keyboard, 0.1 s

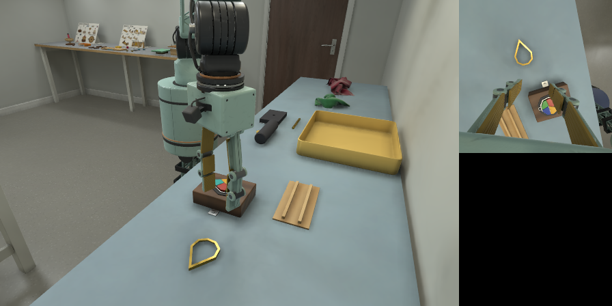R -15 366 524, 0 100 1, -63 0 78, 79. Camera 462, 1 46 89, 100 -2 0

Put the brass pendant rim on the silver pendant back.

> a6 f6 s20 q3
